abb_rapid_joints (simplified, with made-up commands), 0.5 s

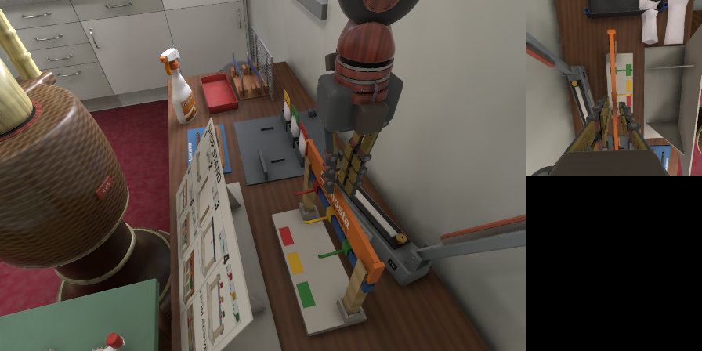R joints 5 37 21 65 -1 56 63, 748 -68 905, -1 -1 -100, -93 -38 1, 19. Torso joints 191. Base. Camera 694 -404 1253, -15 69 -71, 99 16 -5
MoveAbsJ [5.2,37.1,21.5,65.0,-0.7,56.4,63.1], v10, fine, tool0;
g_MoveTo 19.1;
Set_torso [191.4];
Set_base [0.0,0.0,0.0];

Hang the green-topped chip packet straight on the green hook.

MoveAbsJ [-2.7,30.8,22.0,69.8,-0.5,57.4,71.4], v300, fine, tool0;
